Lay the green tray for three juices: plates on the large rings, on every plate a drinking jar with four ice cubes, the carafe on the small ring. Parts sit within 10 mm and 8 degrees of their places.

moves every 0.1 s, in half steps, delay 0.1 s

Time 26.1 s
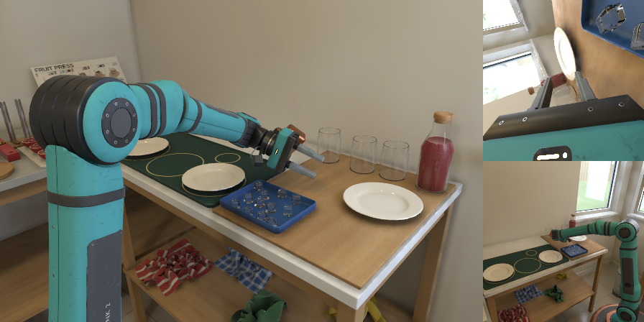C524 R549605466584535459468594515044

R529522486
hold
R505506496
hold
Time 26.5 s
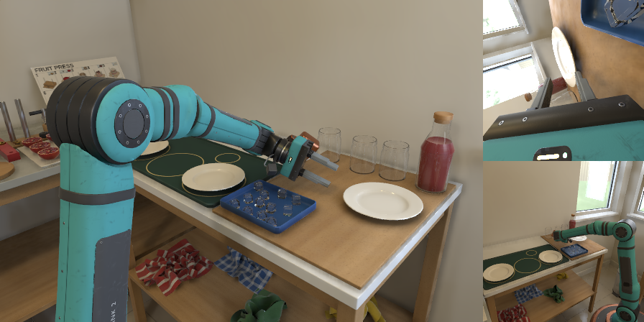C524 R556610464584534458469594516044

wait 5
R499498498
hold
hold
R511512494
R522524491
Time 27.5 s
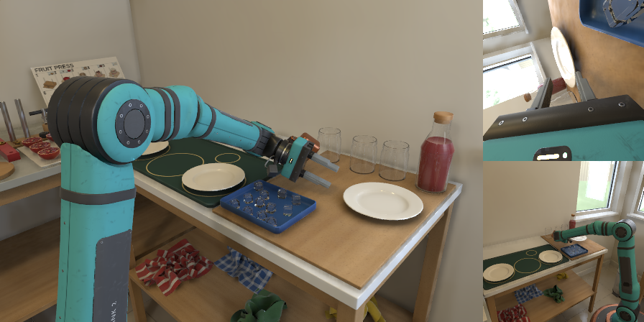C524 R557610464584534458469594516044

R533530485
R536526482
R537518479
R537510479
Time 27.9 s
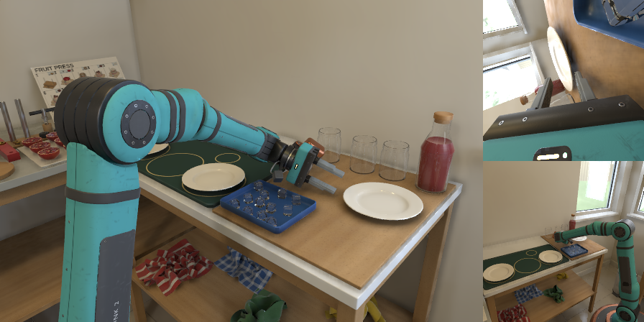C524 R561614462584534458469594515044

R535506480
R532504481
R527500485
R519500487
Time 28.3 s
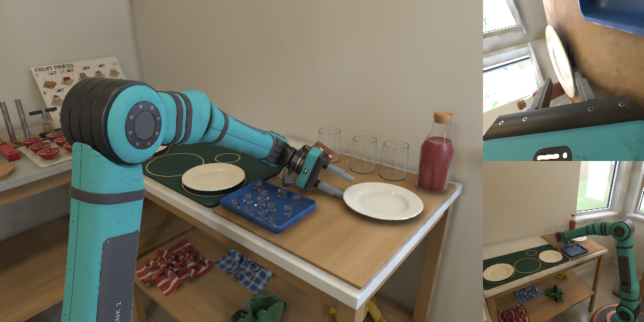C524 R566616459584534458469594516044

R512498492
hold
R501496497
R499496498500500500460
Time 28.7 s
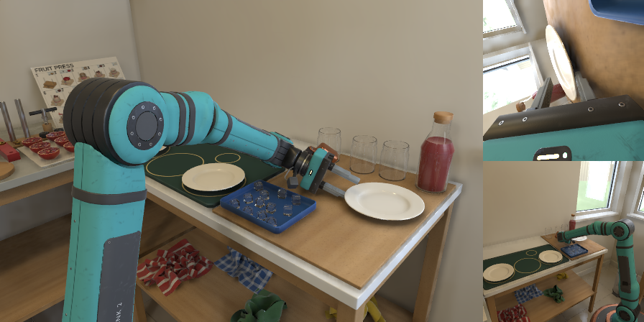C524 R569617458584534458469594516044

R499496498500500500460
R499496498500500500466
hold
hold
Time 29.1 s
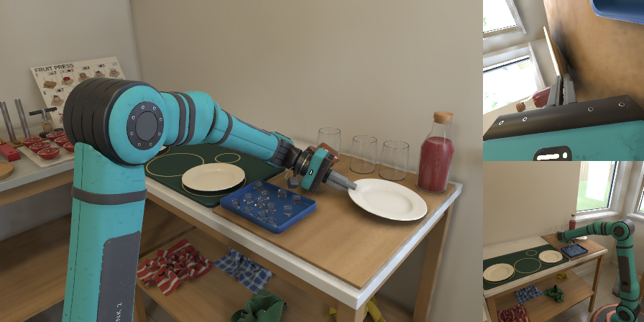C524 R569616458584534458469594516004

hold
R496472501498500494500
R489446504497500492500
R470416512495494491500
R448404521495486491500
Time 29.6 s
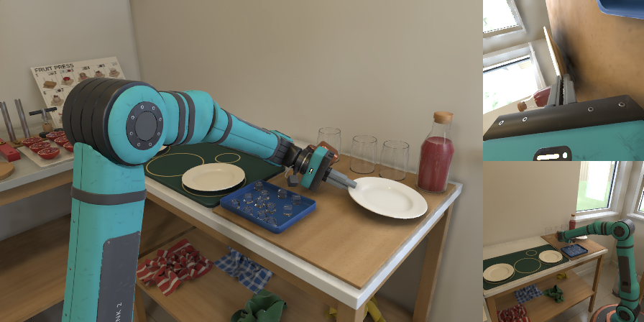C524 R569614458584534458470594515004

R416420534496476493500
R388448543498468494500
R370474551499462496500
R363490556499458498500
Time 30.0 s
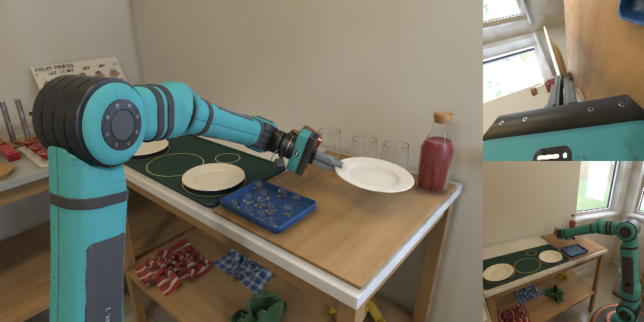C524 R558602463589530466472595510004

R361498556500456500500
R359500557500456500500
R357500558500456500500
R357500558500456500500
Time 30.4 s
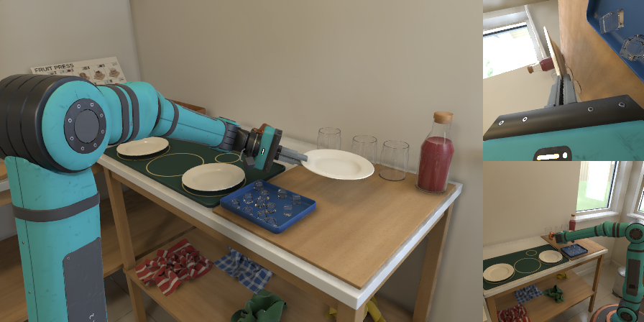C524 R537601472595530488470595503004

R357500558500456500500
R357500558500456500500
R355500558500456500500
R354500556500458500500
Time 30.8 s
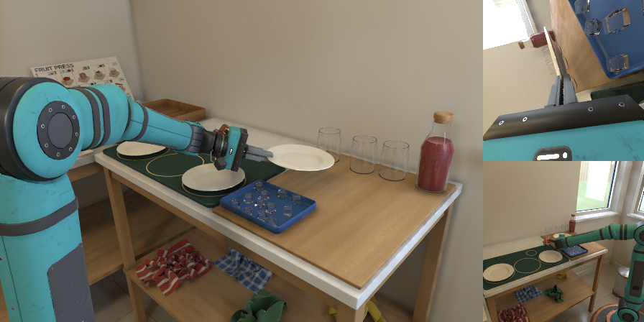C524 R514601482595531511470595496004

R352500557500456500500
R352500557500456500500
R352498557500456500500
R352498557500456500500
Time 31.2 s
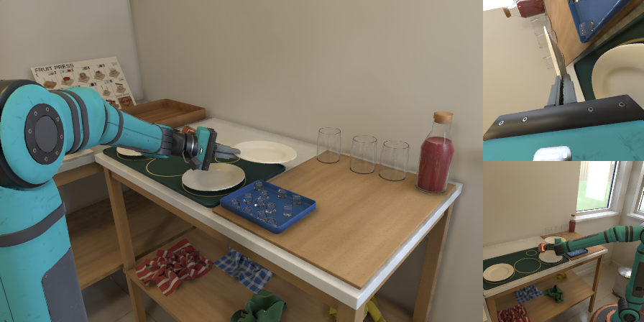C524 R491601491589531532471595488004

R352500557500456500500
R352500555500456500500
R350500556502456499500
R350500556502456499500
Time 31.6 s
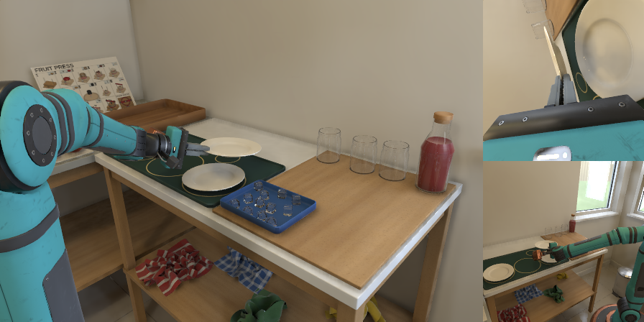C524 R468602500579532552474595481004

R350500556502456499500
R351502553500456500500
R365512549499460503500
R383522541497466503500
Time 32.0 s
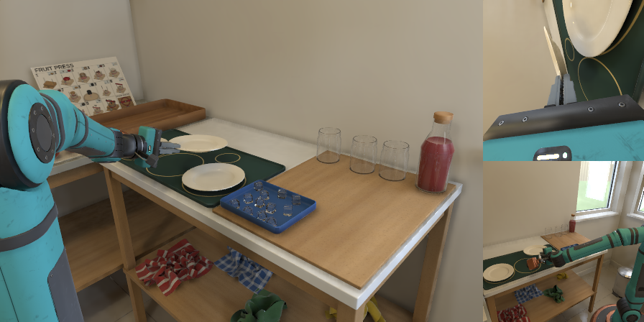C524 R445602509564532570479595476004

R417530529497476503500
R449530517
R475524508499492503500
R490514501
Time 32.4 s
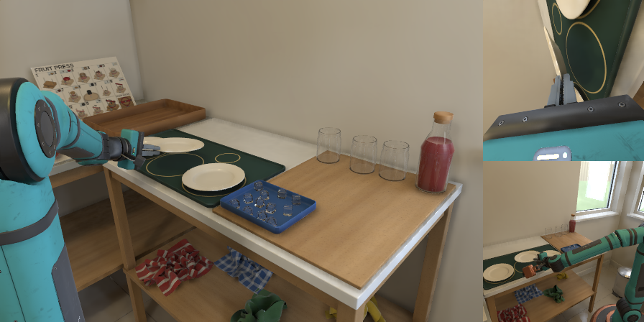C524 R429606515552535578481594470004

R497506499
R499500498502500499500
hold
hold
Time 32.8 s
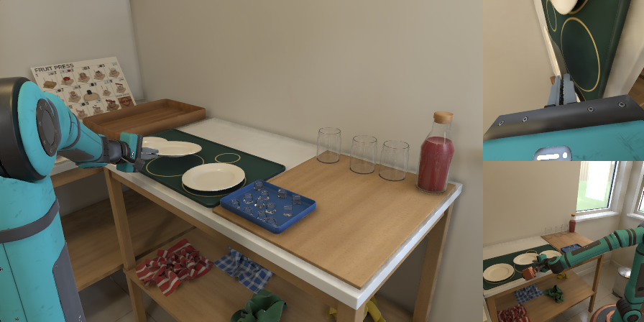C524 R428609516550537578481593469004

hold
R501494497504500499500
hold
R501504497
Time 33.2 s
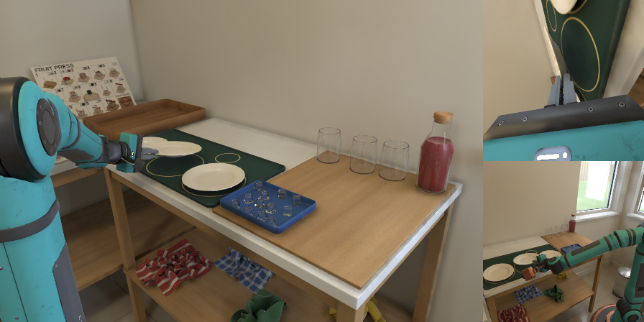C524 R428609516551536578481593470004

R503518497502500499500
R504530499500500500500
R504536499498500501500
R501532497
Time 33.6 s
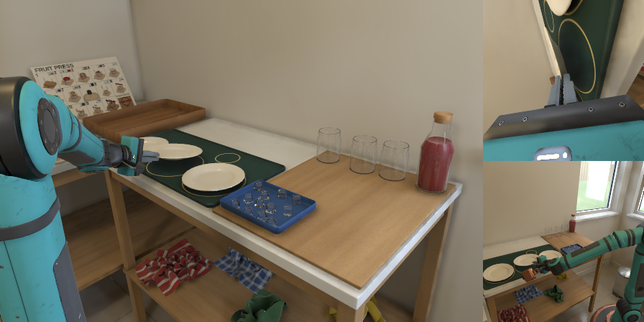C524 R428612516550536578481593469004

R501526497498500501500
R501520496495500504516
R501516496492500507500
R501516496488500508500
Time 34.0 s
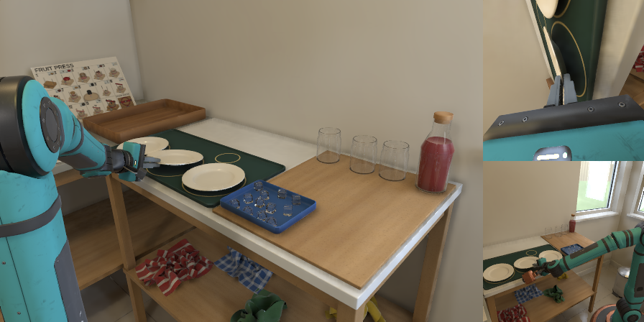C524 R428617516550539577479592467016

R498516494486500509500
R499514496488500508500
R499508496
hold
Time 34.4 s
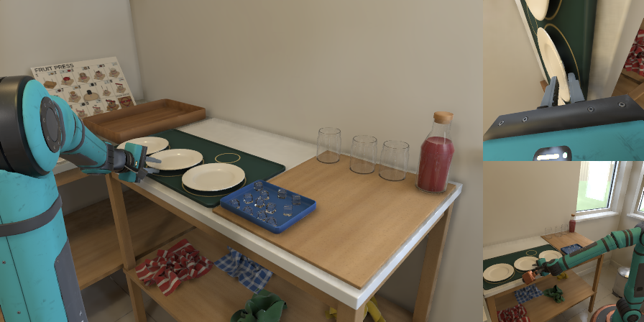C524 R428620515548546574475589461020

hold
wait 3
R501494497
hold
hold
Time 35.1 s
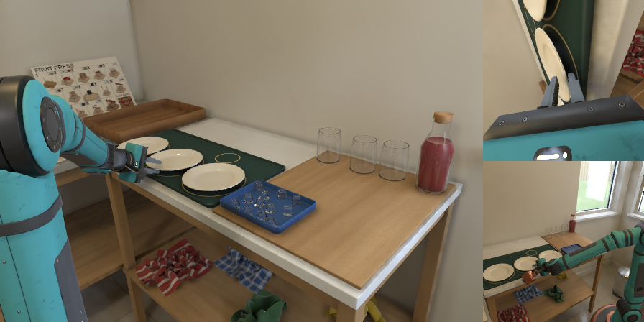C524 R428620515548547574474588460020

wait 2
R494494487498500501500
R488492477
R480482465496500501500
R477470457497500503500
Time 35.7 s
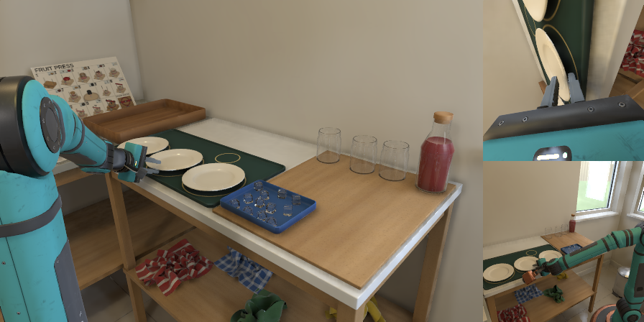C524 R427620514548548574474588460020

R489448453498504507500
R509428451502508512500
R549430458507518521500
R589444469511526528500
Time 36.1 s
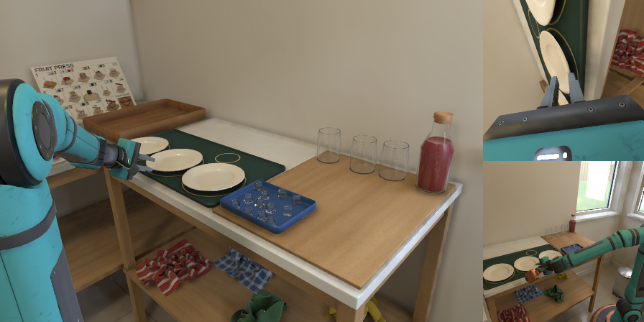C524 R425614508547550572471587459020

R620466481515530533500
R635478487516532535523
R640484490516534535500
R640486492516534535519
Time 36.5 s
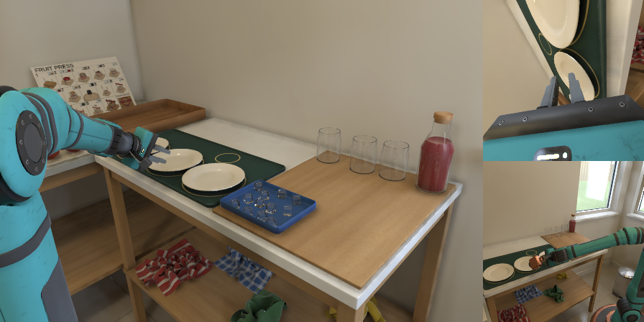C524 R441607504549553569452583470030

R639486492516534537500
R639486492516534537507
R640484492516534537500
R640486492516534535506
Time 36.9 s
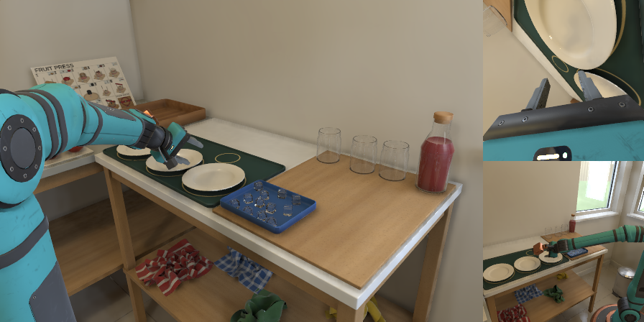C524 R463605503550558565432573488056

R640486492516534535500
R639486492516534535507
R639488492516534535500
R639486492516534535507
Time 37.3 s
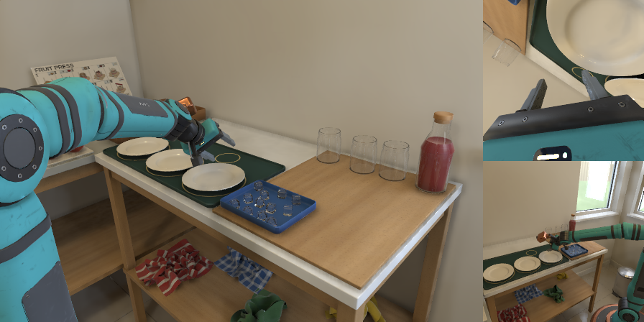C524 R485603502549562561419558507069

R639486492516534535500
R639486494516534535506
R639488494516534535500
R639486494516534535507
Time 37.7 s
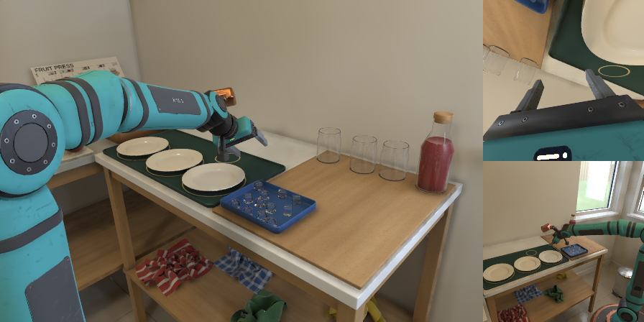C524 R507602501547567557412539527082

R639486494516534535500
R638488497516534535507
R639496507515532533500
R638502517514530531500
